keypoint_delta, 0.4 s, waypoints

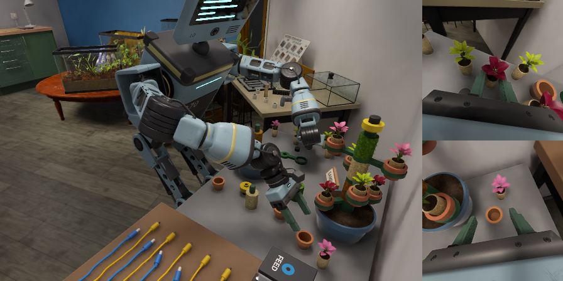R 249 571 527, 50 76 -41, -63 -1 -77, 69. L 461 623 1056, 35 55 76, 91 0 -41, 28. Base. Camera 1373, -1 50 86, 100 2 0

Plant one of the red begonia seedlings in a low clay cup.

L491475496500504497509504495 B500500500
